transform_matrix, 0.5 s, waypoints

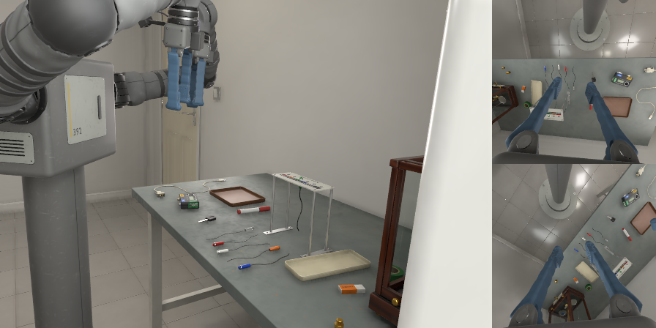R 363 -63 436, -11 20 -97, 4 98 20, 49. L 337 182 422, 0 -16 -99, -48 87 -14, 52. Camera 614 -864 475, -11 97 -21, 99 12 5
right matrix: -0.993 0.040 -0.110 0.363 0.017 0.980 0.200 -0.063 0.116 0.197 -0.973 0.436; gripper: 0.049
left matrix: -0.879 -0.477 -0.005 0.337 -0.470 0.868 -0.160 0.182 0.080 -0.138 -0.987 0.422; gripper: 0.052

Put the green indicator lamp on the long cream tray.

right matrix: -0.817 0.558 -0.146 0.443 0.343 0.675 0.654 0.004 0.463 0.484 -0.743 0.347; gripper: 0.030
left matrix: -0.403 -0.902 0.156 0.430 -0.846 0.302 -0.440 0.205 0.350 -0.310 -0.884 0.357; gripper: 0.030
